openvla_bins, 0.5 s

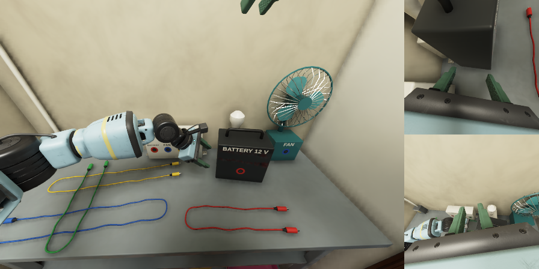R 96 -233 239, -27 0 96, 95 -18 26, 28. L 19 84 526, 61 50 61, -11 82 -56, 70. Base. Camera 1291, 0 -84 -55

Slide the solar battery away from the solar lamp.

128 128 128 128 128 128 66 133 129 152 136 129 130 162 128 128 128
